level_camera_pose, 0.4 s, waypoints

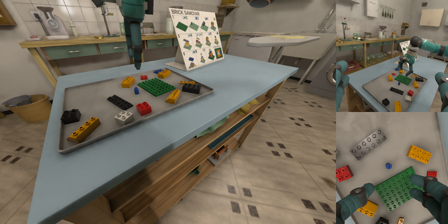R -93 76 356, -13 98 15, -30 -19 94, 53, tips 0 -35 145, 12 35 146, -12 35 146. L -319 -155 -21, 29 7 95, 96 -4 -29, 126, tips 0 75 145, 12 -74 147, -12 -74 147. Base. Head -46 38. Camera 981, 0 61 79, 100 0 0
R477519339487598515470481594053t500500500i500500500m500500500 L420461245529507595596496471126t500500500i500500500m500500500 B500500500 E500500

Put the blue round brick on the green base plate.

R475535343500600504468496595054
